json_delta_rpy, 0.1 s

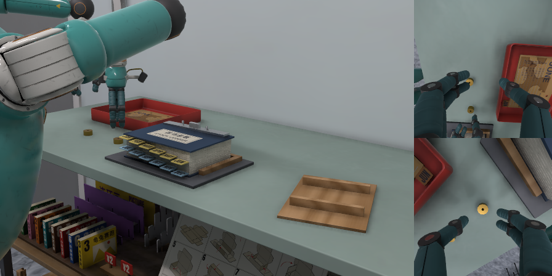R 478 95 67, -1 0 -100, -62 -79 0, 49, tips 0 -35 145, 12 32 146, -12 31 146. L 515 289 121, -1 1 -100, 100 2 -1, 52, tips 0 38 145, 12 -31 147, -12 -31 146. Base. Camera -376 -979 406, 72 63 -28, 66 -75 1

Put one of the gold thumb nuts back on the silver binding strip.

{"right": {"position": {"x": -0.2, "y": 0.9, "z": -2.3}, "thumb": {"thumb_x": 0.0, "thumb_y": 1.9, "thumb_z": 0.1}, "index": {"index_x": 0.0, "index_y": 1.6, "index_z": 0.0}, "middle": {"middle_x": 0.0, "middle_y": 2.3, "middle_z": 0.0}}, "left": {"grip": 0.37, "thumb": {"thumb_x": 0.0, "thumb_y": -3.3, "thumb_z": 0.2}, "index": {"index_x": 0.0, "index_y": 2.8, "index_z": 0.0}, "middle": {"middle_x": 0.0, "middle_y": 2.5, "middle_z": 0.0}}}
